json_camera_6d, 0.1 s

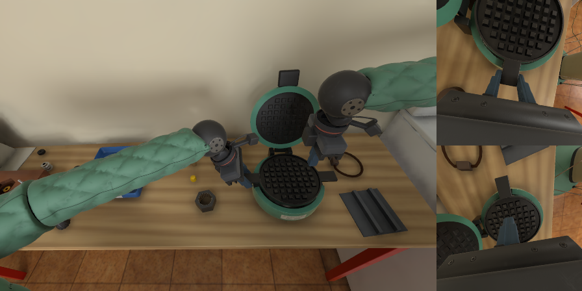R 255 42 535, 7 67 74, -1 74 -67, 0. L 88 101 604, 54 57 63, -1 75 -67, 32. Camera 601, -7 -66 -74
{"right": {"position": [0.255, 0.042, 0.535], "rotation": [0.997, -0.043, -0.057, -0.007, 0.741, -0.672], "gripper": 0.000}, "left": {"position": [0.088, 0.101, 0.604], "rotation": [0.845, -0.349, -0.406, -0.013, 0.746, -0.666], "gripper": 0.032}}

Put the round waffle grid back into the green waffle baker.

{"right": {"position": [0.255, 0.042, 0.535], "rotation": [0.998, -0.042, -0.056, -0.006, 0.741, -0.672], "gripper": 0.000}, "left": {"position": [0.089, 0.101, 0.603], "rotation": [0.837, -0.356, -0.415, -0.013, 0.746, -0.665], "gripper": 0.022}}
